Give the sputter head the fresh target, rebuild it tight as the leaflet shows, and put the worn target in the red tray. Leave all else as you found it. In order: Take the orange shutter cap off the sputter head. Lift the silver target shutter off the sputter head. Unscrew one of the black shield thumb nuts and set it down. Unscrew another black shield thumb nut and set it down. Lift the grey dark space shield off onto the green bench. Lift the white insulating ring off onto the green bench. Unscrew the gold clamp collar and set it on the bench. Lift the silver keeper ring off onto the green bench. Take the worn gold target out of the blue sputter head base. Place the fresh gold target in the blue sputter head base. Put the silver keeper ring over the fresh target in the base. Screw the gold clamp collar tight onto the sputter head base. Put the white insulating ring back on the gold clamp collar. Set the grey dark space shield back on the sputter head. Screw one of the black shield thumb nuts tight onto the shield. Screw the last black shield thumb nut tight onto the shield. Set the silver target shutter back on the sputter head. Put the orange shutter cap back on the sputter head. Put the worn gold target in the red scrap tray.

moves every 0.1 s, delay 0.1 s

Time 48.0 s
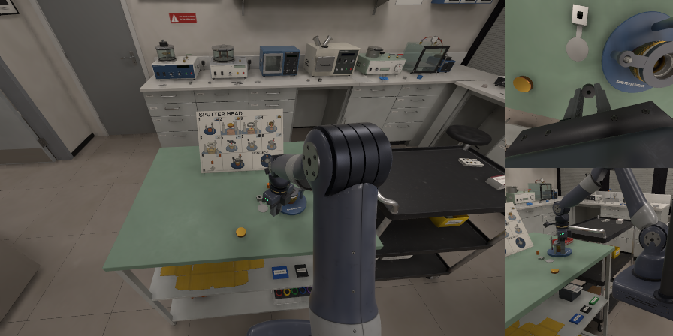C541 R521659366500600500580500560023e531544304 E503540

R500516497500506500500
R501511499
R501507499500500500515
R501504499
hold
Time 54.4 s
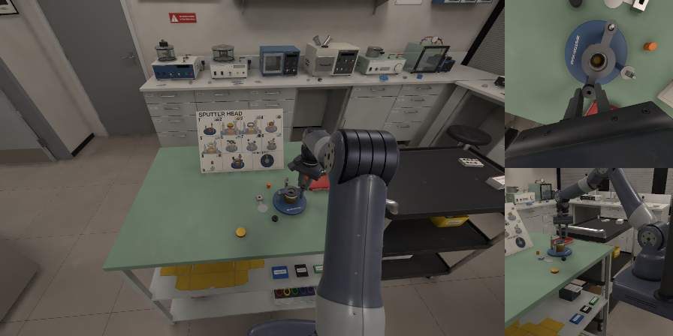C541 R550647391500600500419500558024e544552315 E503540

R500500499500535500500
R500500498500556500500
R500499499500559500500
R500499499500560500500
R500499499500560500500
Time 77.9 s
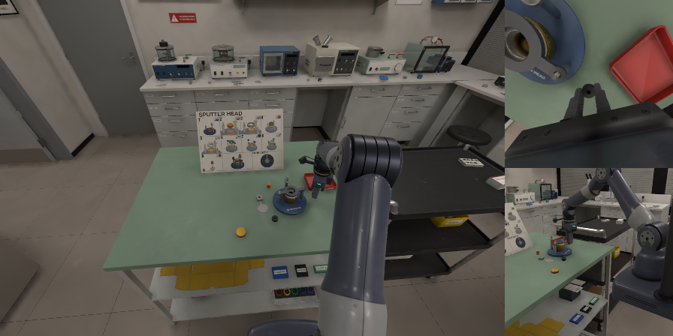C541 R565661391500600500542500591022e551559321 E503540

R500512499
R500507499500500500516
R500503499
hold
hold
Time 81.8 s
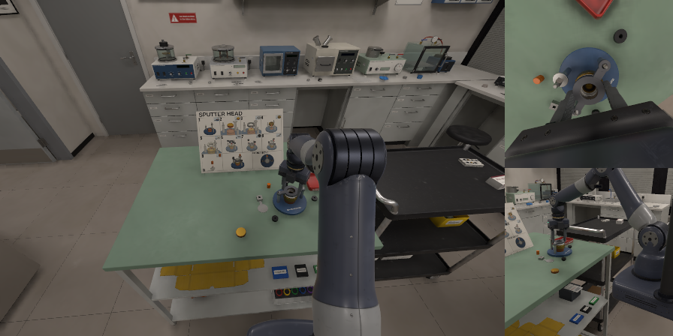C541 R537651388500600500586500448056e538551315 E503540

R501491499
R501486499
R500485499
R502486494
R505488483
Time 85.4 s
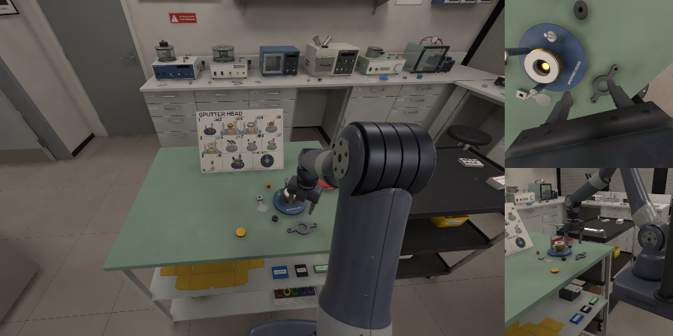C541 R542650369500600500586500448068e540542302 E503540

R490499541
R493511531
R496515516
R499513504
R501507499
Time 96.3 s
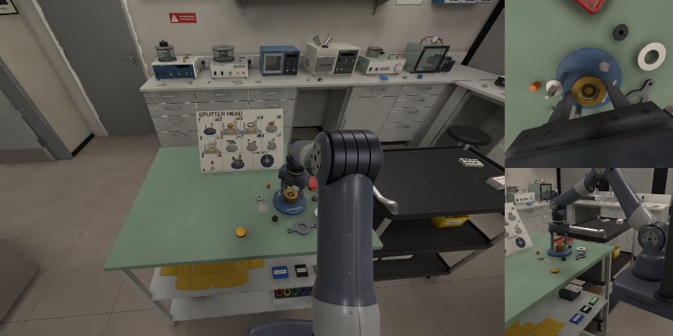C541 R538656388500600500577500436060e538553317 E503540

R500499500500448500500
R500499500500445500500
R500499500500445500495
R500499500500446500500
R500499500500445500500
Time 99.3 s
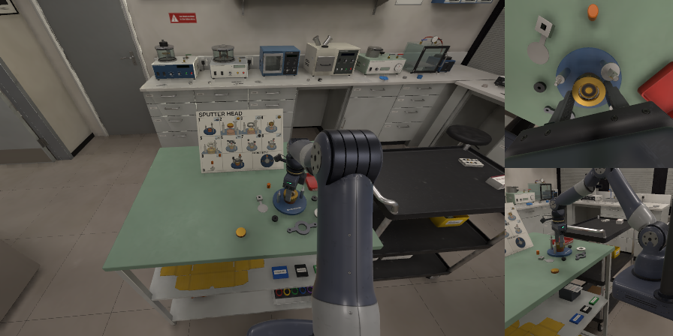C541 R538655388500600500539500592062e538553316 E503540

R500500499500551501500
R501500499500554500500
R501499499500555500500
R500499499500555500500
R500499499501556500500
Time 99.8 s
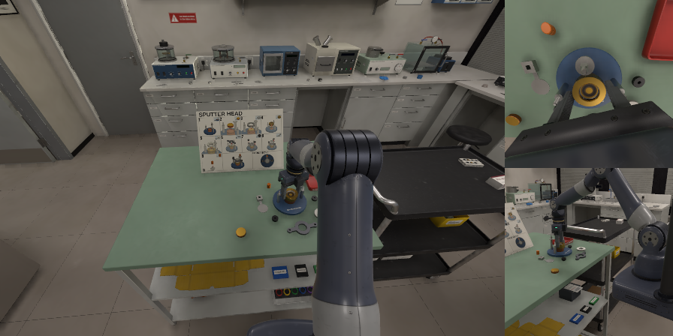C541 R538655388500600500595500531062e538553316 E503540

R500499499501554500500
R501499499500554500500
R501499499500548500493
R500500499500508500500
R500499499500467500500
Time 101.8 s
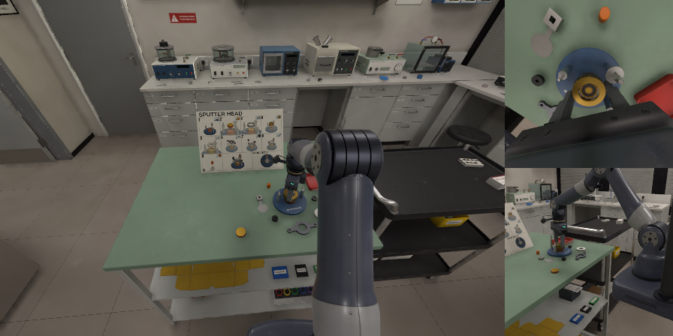C541 R538655388500600500541500591063e538553316 E502540

R500499499500554500500
R500499500500554500500
R501499500500556500500
R501499499501555500500
R501499498501555500500
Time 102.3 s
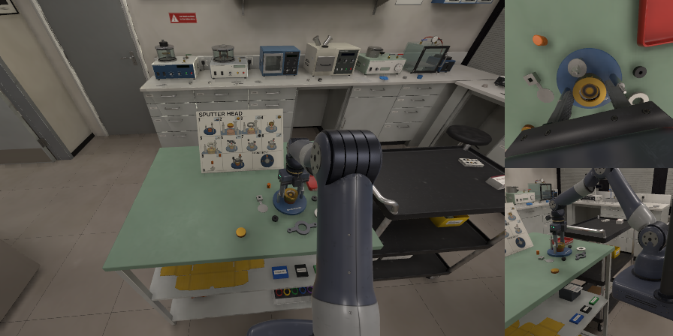C541 R537655388500600500599500511062e538553317 E503540

R500499499501555500500
R500499499500547500493
R500499499500508501500
R501499499500467501500
R500499500500448500500
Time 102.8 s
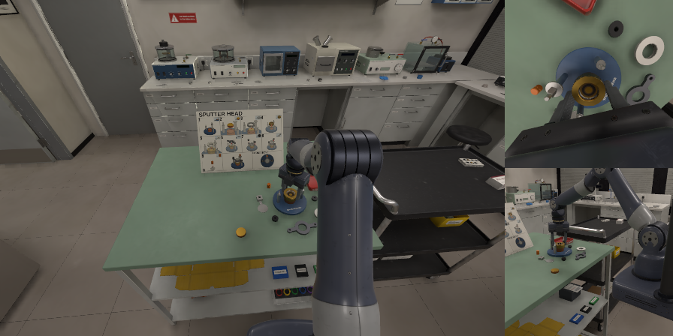C541 R538655388500600500580500440058e538553316 E503540

R500499500500445500500
R500499500500445500496
R500499500500444500500
R500499500500444500500
R500499500500445500500
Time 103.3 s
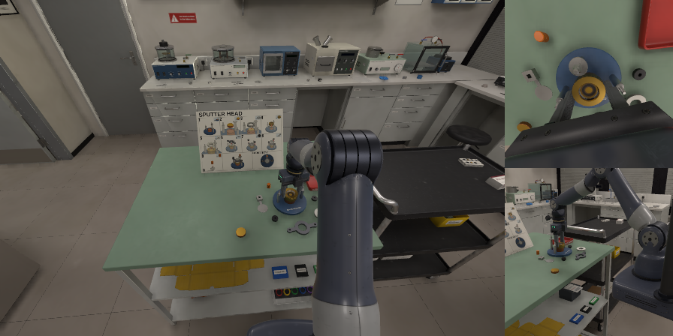C541 R538655388500600500593500537058e538553317 E503540

R500499500500445500500
R500499500500452500510
R500500499500491500504
R500500499500533501500
R500499499500551501500
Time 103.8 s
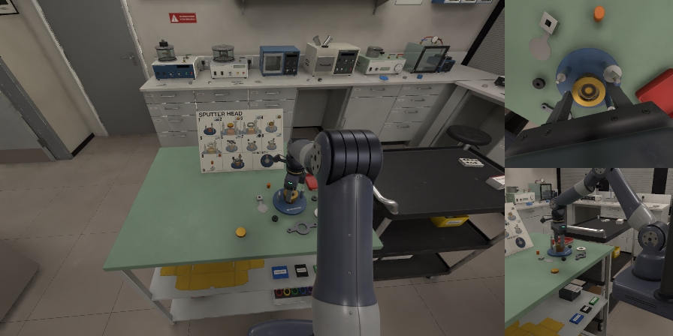C541 R538655388500600500544500590066e538553316 E503540

R500499499500556500500
R500499499500554500500
R501499499500555500500
R501499499500555500500
R500500499501554500500
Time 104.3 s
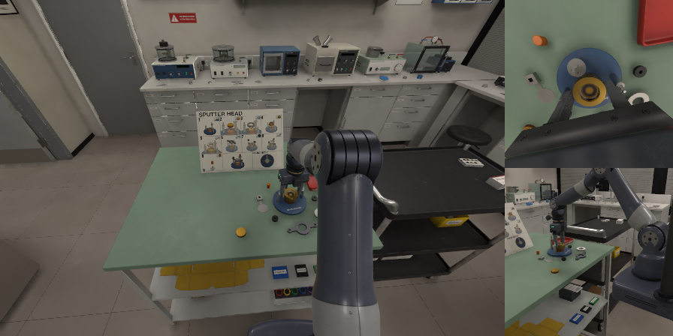C541 R538655388500600500599500510062e538553316 E503540

R500500499501555500500
R500499499500548500493
R501499499500509500500
R500499500500468500500
R500499499500448500500
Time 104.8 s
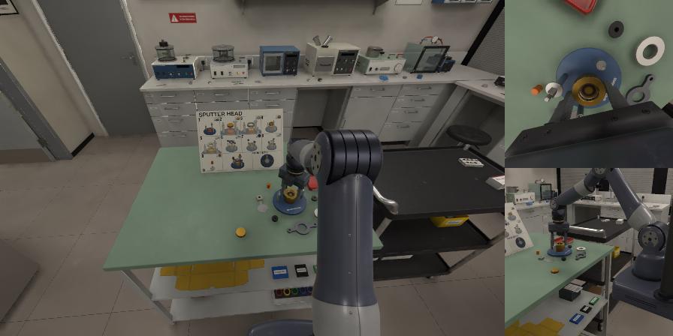C541 R538655388500600500580500440059e538553316 E502540

R500499499500444500495
R500499499500445500500
R500499499500446500500
R500499499500446500500
R500499499499444500500
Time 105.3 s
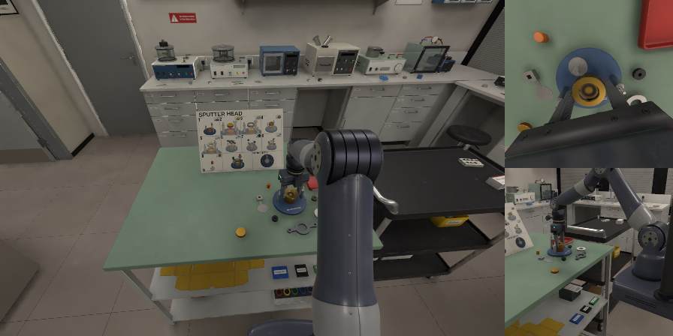C541 R538655388500600500593500536059e538553316 E503540

R500499499499445500500
R500499499500452500510
R500499499500490501503
R500499499500532501500
R501499499500552500500
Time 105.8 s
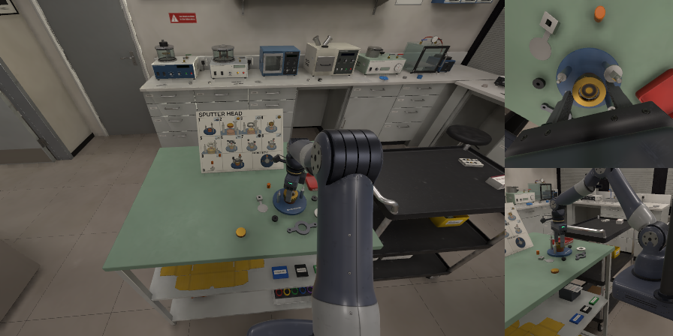C541 R538655388500600500543500590068e538553316 E502540

R500499499500555500500
R500499500500556500500
R500499499500555500500
R501500499501554500500
R501500499501555500500
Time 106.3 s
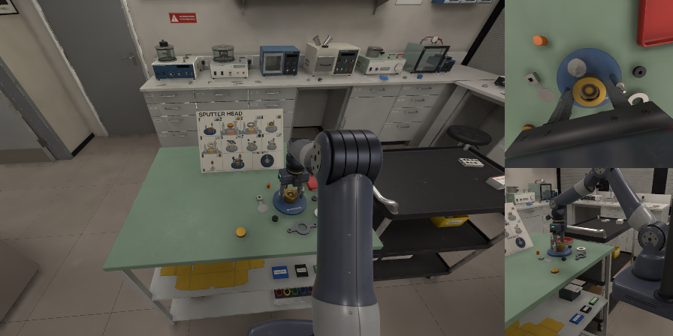C541 R537655388500600500599500511062e538553316 E503540

R501499499500555500500
R500499499500549500493
R500499499500509500500
R500499499500467500500
R500499499500448501500
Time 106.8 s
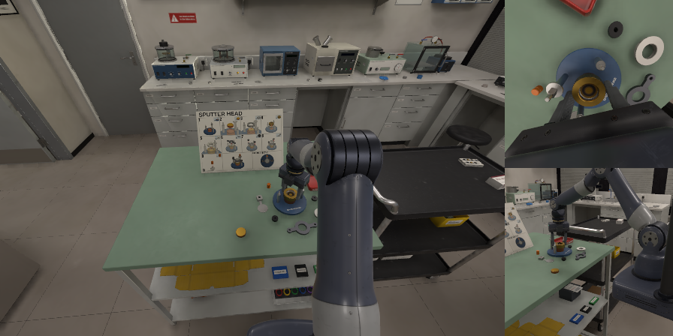C541 R538655388500600500580500439058e538553316 E502540

R500499499500445501496
R500499499500445500500
R500499499500445500500
R500499499500444500500
R500499499500446500500
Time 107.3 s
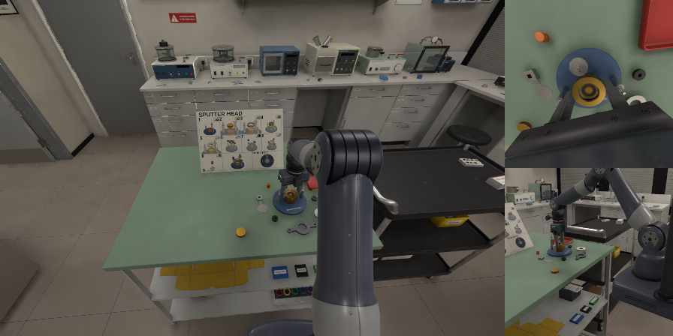C541 R538655388500600500593500537058e538553316 E503540

R500499499500445500500
R500499499500453500510
R500499499500491500504
R500499499500533500500
R501499499500552500500
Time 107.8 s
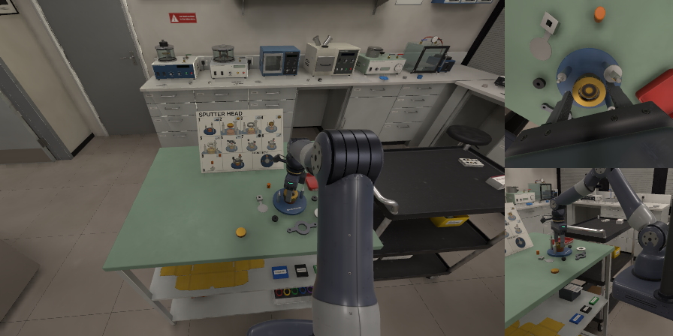C541 R537655388500600500543500590062e538553316 E503540

R501499499500556500500
R501499499500556500500
R500500499500555500500
R500500499501555500500
R500499499501555500500
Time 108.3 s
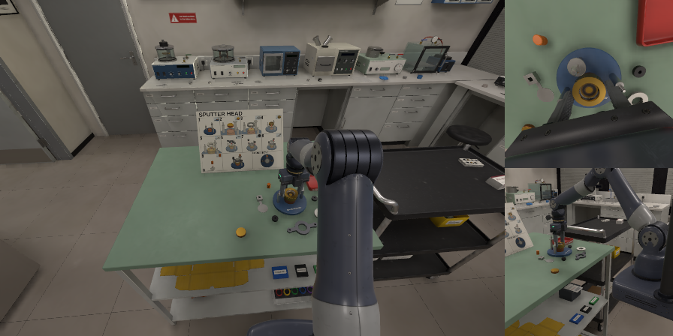C541 R538655388500600500599500511062e538553316 E503540

R501499499500555500500
R501499499500548500493
R500499499500510500500
R500499499500468501500
R500499499500448501500
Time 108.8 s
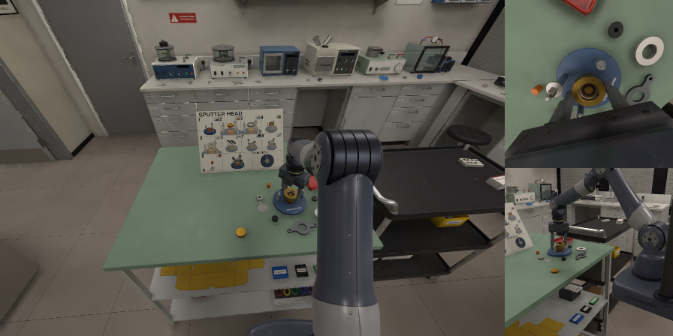C541 R538655388500600500580500440059e538553316 E503540

R500499499500444500500
R500499499500444500495
R500499499500446500500
R500499499500445500500
R500499499500444500500
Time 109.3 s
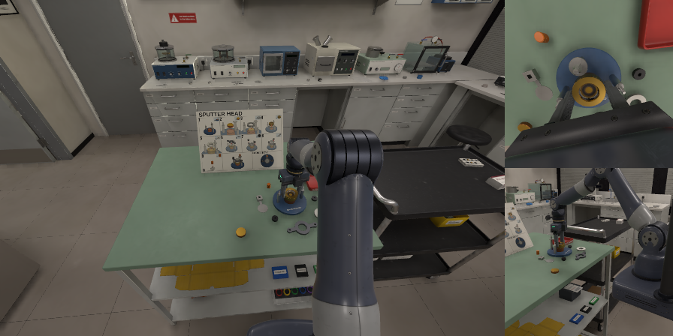C541 R538655388500600500593500536058e538553316 E503540

R500499499500444500500
R500499499499449500500
R500499499499468500500
hold
hold
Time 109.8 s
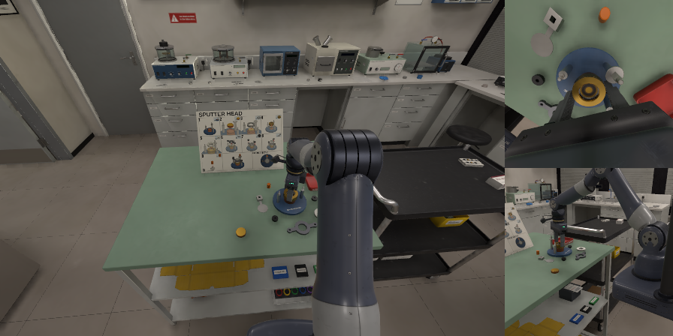C541 R538655388500600500529500596058e538553316 E503540

hold
R500499499500523501510
R500499499500546501504
R500499499500555500500
R500499499500556500500
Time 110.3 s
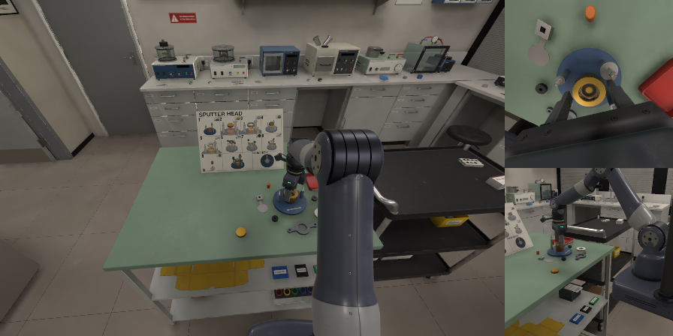C541 R538655388500600500558500581065e538553316 E503540

R500500499500556500500
R501500499500556500500
R501499499500555500500
R501499499501555500500
R500499499501554500500
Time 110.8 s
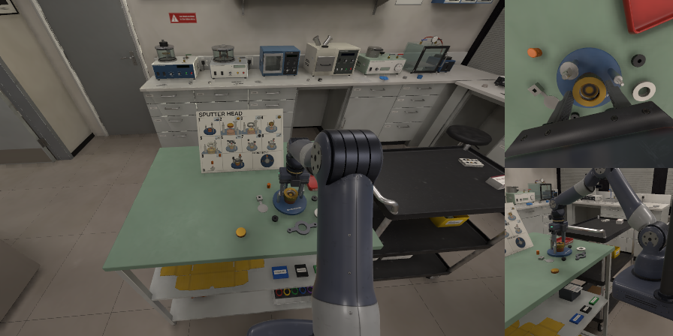C541 R538655388500600500599500489062e538553316 E503540

R500499499500547500492
R500499499500510500500
R501499499500467500500
R500499500500448501500
R500499500500445501500
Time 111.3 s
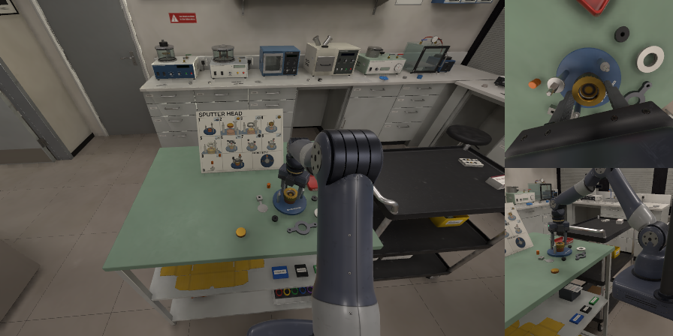C541 R538655388500600500589500455059e538553316 E502540

R500499500500444500495
R500499500500445500500
R500499500500444500500
R500499500500445501500
R500499499500446501500
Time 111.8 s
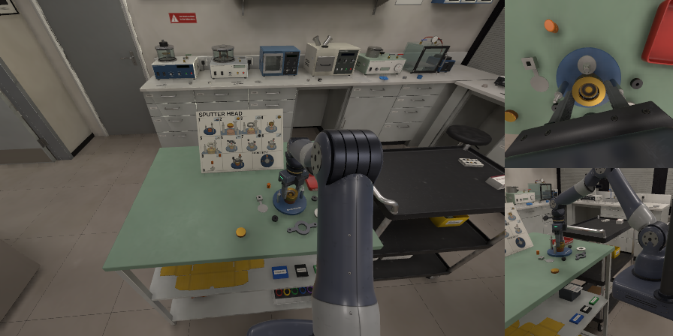C541 R538655388500600500583500556058e538553316 E503540

R500500499500453500510
R500500499500491500504
R500499499500531500500
R500499499500550500500
R500499499500552500500
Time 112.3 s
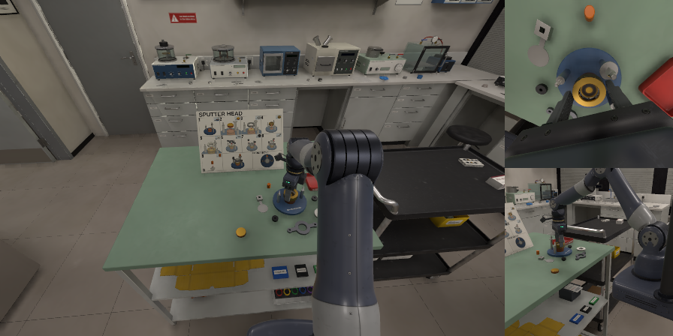C541 R538655388500600500559500581062e538553316 E503540

R501499499501553500500
R501499499501553500500
R500499499500553501500
R500499500500553501500
R501500499500553500500
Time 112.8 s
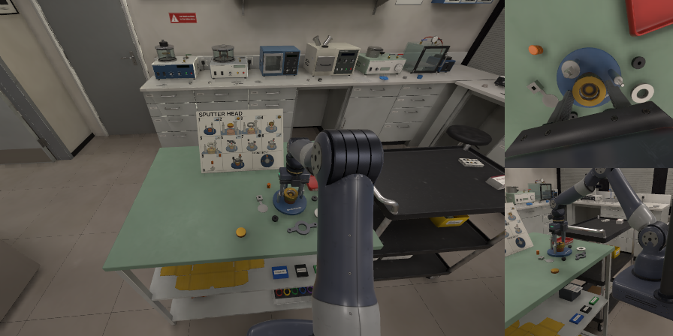C541 R537655388500600500600500494062e538553316 E503540

R501500499500546500490
R500499499501507500500
R500498499500468500500
R500498499500451500500
R500498499500446500492
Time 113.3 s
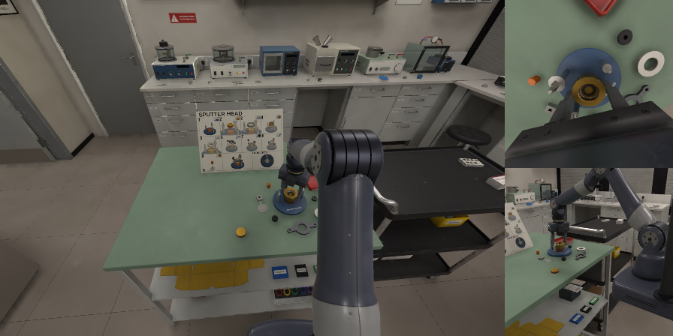C541 R538655388500600500592500460058e538553316 E503540

R500497499500445500500
R500497499500447500500
R500497499500447500500
R500497499500446500500
R500498499500446500500
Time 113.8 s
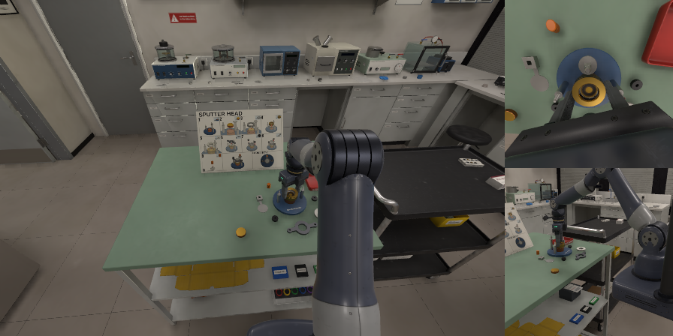C541 R538654388500600500583500556058e538553316 E503540

R500498499500451500500
R501498499500469500500
hold
R501499499500499500500
hold
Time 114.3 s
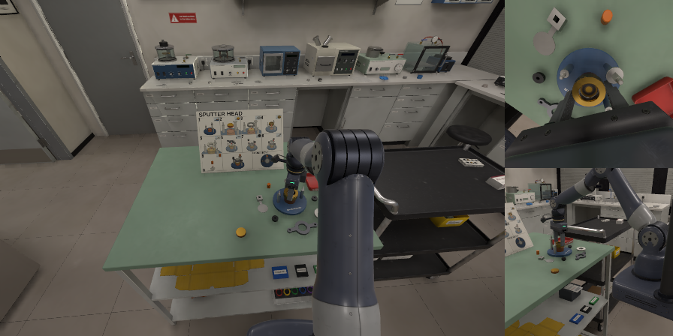C541 R538654388500600500528500596058e538552316 E503540

R500496499
R500484499
R500470499
R501461499
R498461501
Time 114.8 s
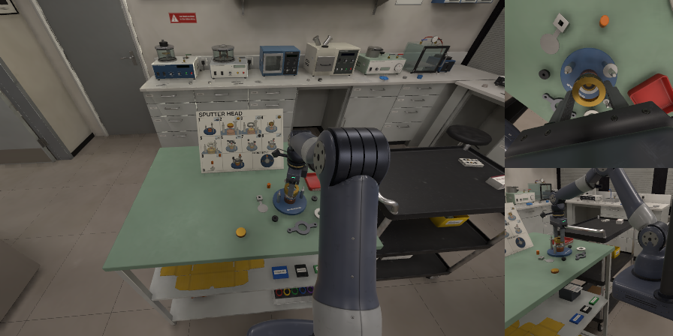C541 R537645388500600500528500596058e538550313 E503540

R487471507500503500500
R473483514500506500500
R465503518500507500500
R461518520500507500500
R460526521500507500500
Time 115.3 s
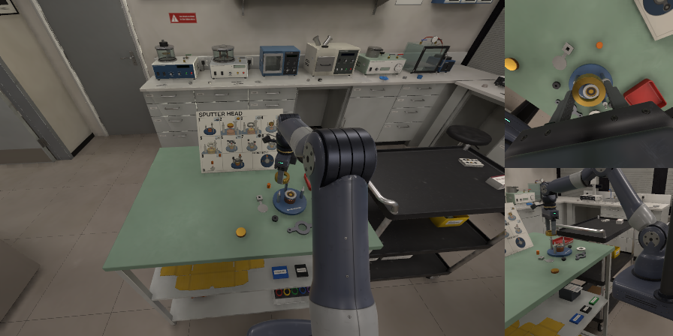C541 R525637395500600500536500593058e534551314 E503540

R462526520500508500500
R462527520501508501500
R463528519501507501500
R468531516501506500500
R476533513501505500500
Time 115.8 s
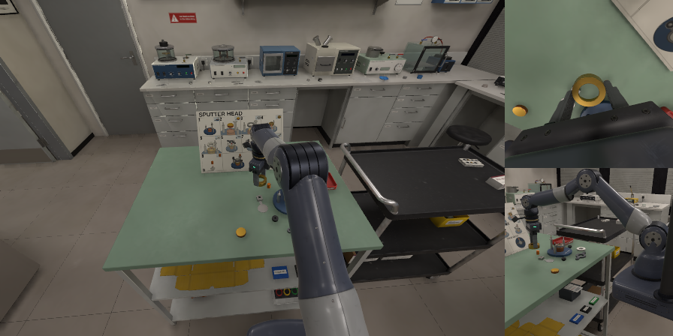C541 R504653406500600499549500587058e523567327 E502540

R488527507
R497518501
R501511499
R501507499500500500514
R501503499
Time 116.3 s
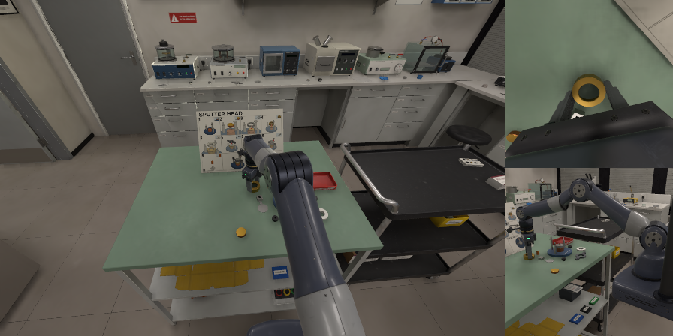C541 R499665409500600500552500586058e519577332 E503540

hold
hold
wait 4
R502499499
hold
hold
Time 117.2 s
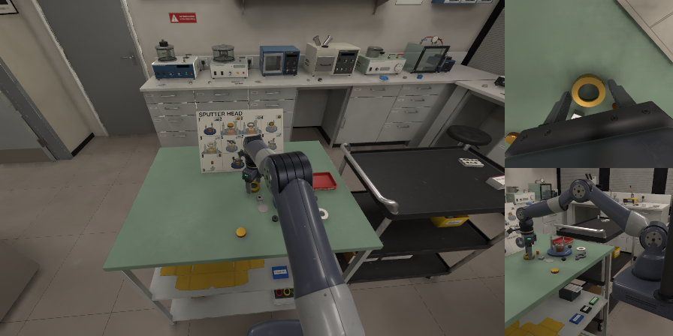C541 R499666409500600500552500586072e519577333 E503540

hold
R501490499
R502481498500500500490
R509472494
R519467489
R530464484
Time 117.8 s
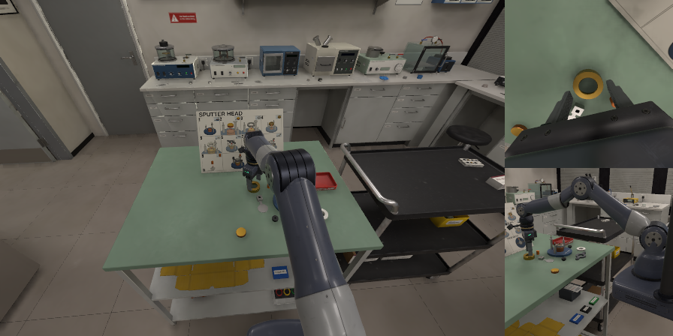C541 R501659408500600500552500586062e520573330 E503540

R537467480
R540469478
R542469477
R543474476
R543482476
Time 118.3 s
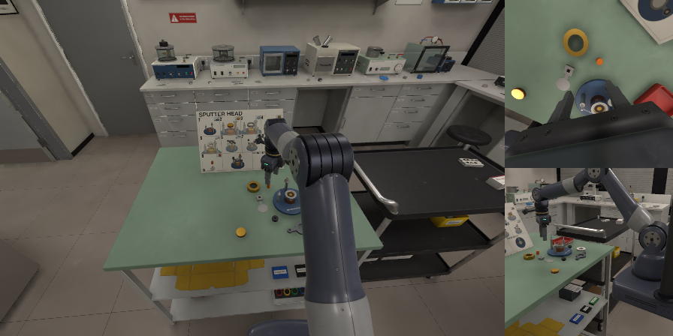C541 R520641398500600500552500586062e530555318 E503540

R539496478
R530510483
R517519490
R506524496
R500526499
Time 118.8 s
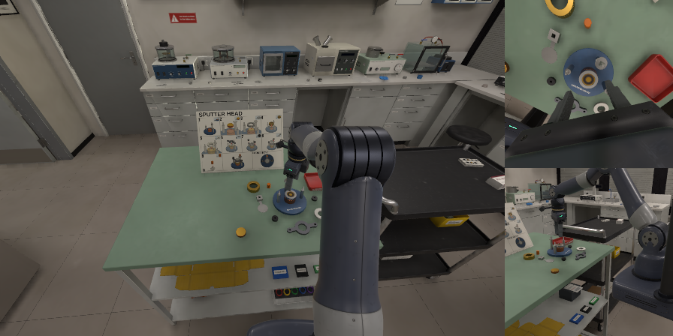C541 R538642388500600500552500586062e538549312 E502540

R500526499
R500523499
R500521499
R500513499
R501503499
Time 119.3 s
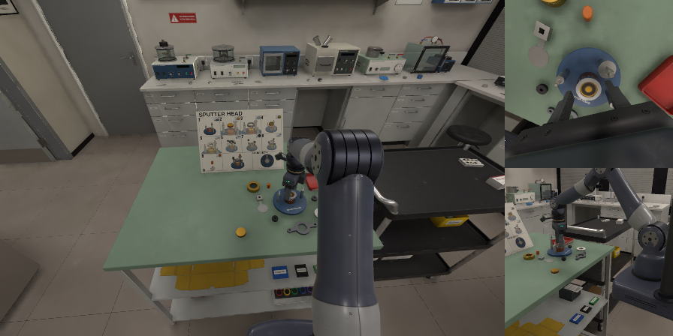C541 R538655388500600500552500585062e538553316 E503540

hold
hold
R500499499500500501478
hold
R501499499500500500500
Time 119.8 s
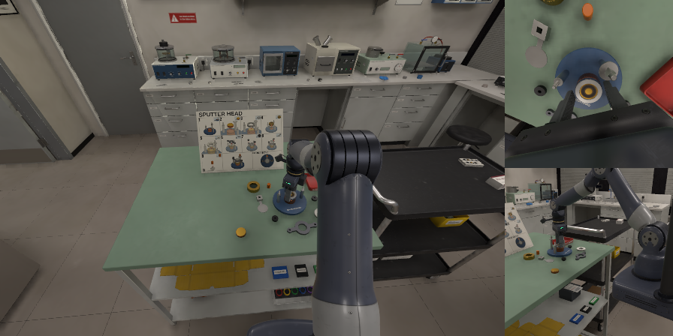C541 R538656388500600500552500585052e538553317 E503540

hold
R500498499
R500493499
R499486498500500500492
R496483489
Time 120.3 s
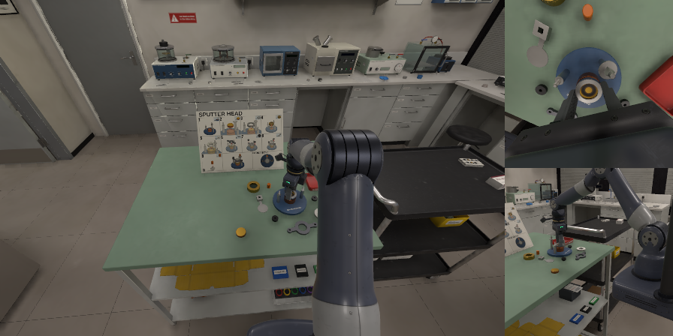C541 R538654388500600500552500585046e538553316 E503540

R491484479
R485493468
R481503460
R480508458
R479509457
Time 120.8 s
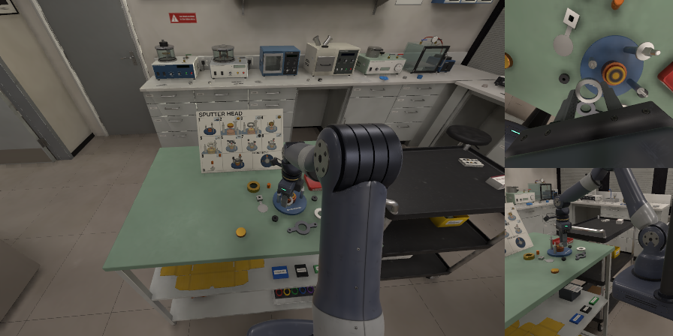C541 R530651373500600500552500585046e535545306 E503540

R480509458
R481511459
R484517464
R488522473
R493522485
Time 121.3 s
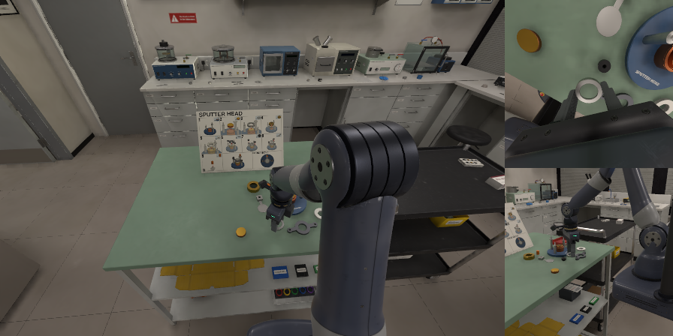C541 R520659352500600500552500585046e531539296 E503540

R498518494
R501512499
R501507500500500500516
R501503499
hold
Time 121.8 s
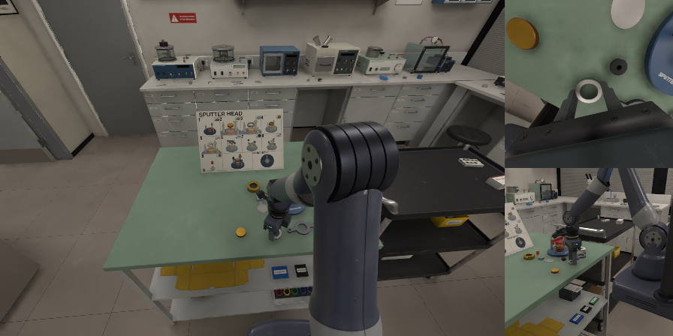C541 R519667349500600499552500585050e529541300 E502540

hold
hold
hold
R500491500
R501481502500500500490
R505476508
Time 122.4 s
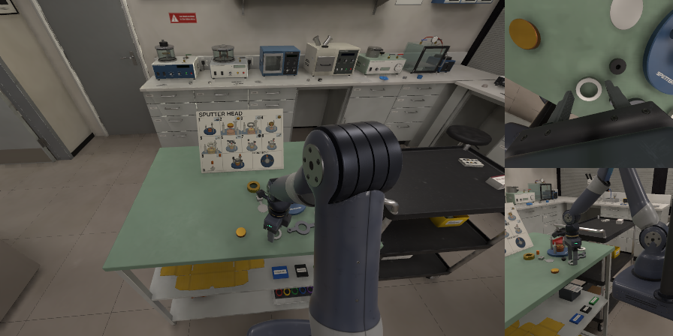C541 R519665349500600499552500585060e529541299 E503540

R510475518
R515478530
R519484538
R521487541
R522488543
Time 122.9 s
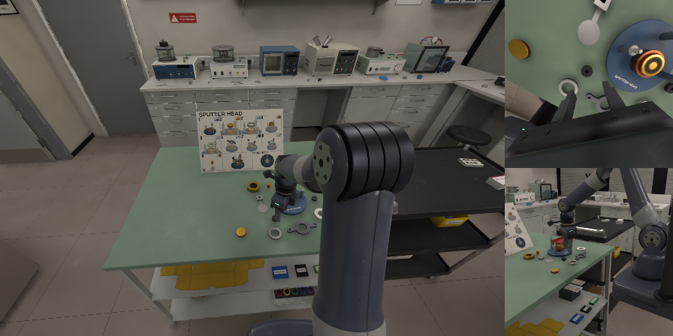C541 R526653364500600499552501585052e533541299 E503540

R522491542
R521495540
R518504534
R514513526
R507515513
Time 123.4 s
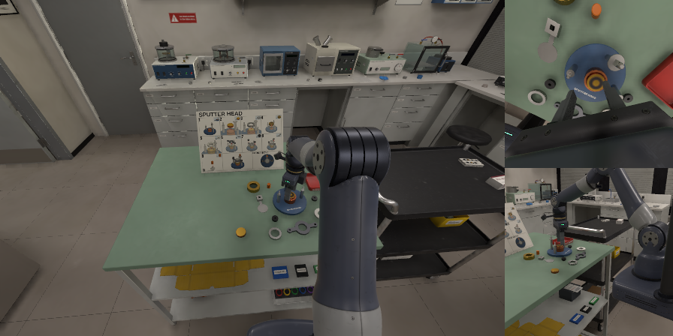C541 R537652385500600499552501586052e537550313 E503540

R502512504
R500506499
hold
hold
hold
R501499499501500500479
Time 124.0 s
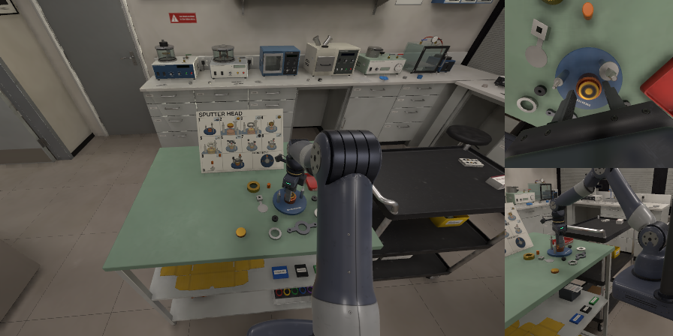C541 R538656388500600499552500586052e538553317 E503540

hold
hold
hold
hold
hold
R500493499500500500492
